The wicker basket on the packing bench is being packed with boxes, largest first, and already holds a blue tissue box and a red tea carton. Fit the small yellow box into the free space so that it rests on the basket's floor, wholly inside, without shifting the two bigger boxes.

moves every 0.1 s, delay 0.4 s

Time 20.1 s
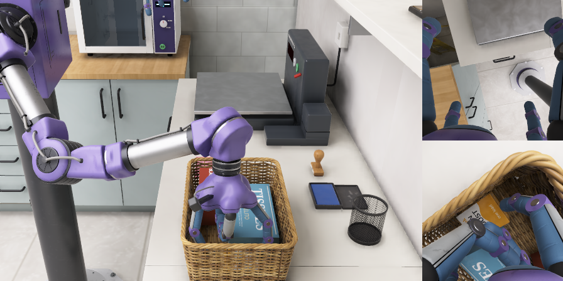C529 R507677446499597478484522596000t500535615i530500679m500493639r407500679 L462596707536593493549474417195t500610679i610500679m500390679r390500679

R493455515494497490500m500494492
R489456514492494492500
R485458512491491495500
R483463515490489496500
R482471518490488497500
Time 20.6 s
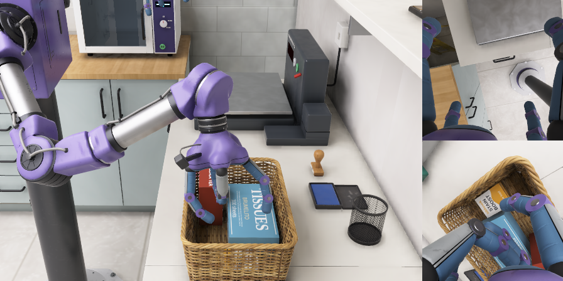C529 R506652449514594470487532594000t500535615i530500679m500493639r407500679 L462596707536593493549474417195t500610679i610500679m500390679r390500679

R485480518492489499500
R489489514495492500500
R495495508498496500500
hold
hold
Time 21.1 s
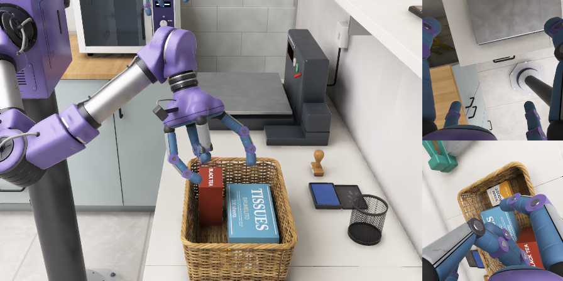C529 R498632458530585457475550583000t500535615i530500679m500493638r407500679 L462596707536593493549474417195t500610679i610500679m500390679r390500679

R500501499
hold
hold
hold
hold
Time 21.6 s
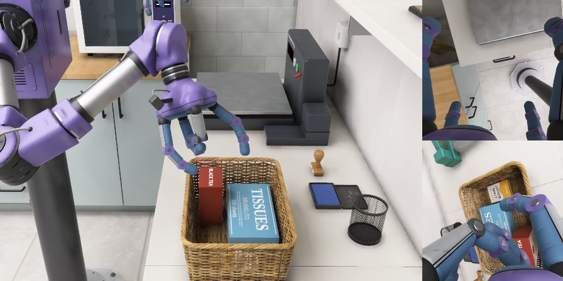C529 R496630461532584456471553580000t500536615i530500679m500493638r407500679 L462596707536593493549474417195t500610679i610500679m500390679r390500679

hold
hold
hold
hold
hold
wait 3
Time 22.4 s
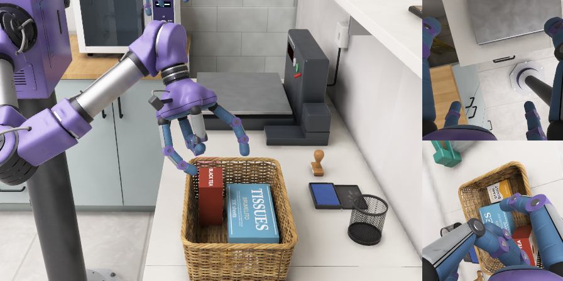C529 R496630460532584456471553580000t500536615i530500679m500493638r407500679 L462596707536593493549474417195t500610679i610500679m500390679r390500679

hold
hold
hold
hold
hold
hold
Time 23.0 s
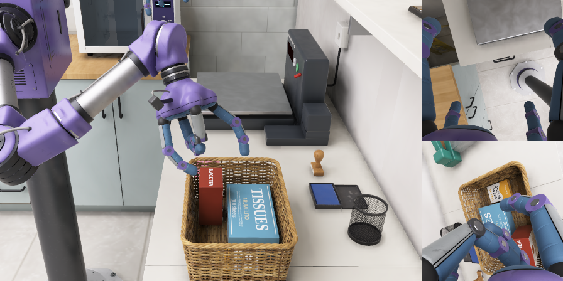C529 R496630460532584456471553580000t500536615i530500679m500493638r407500679 L462596707536593493549474417195t500610679i610500679m500390679r390500679

done
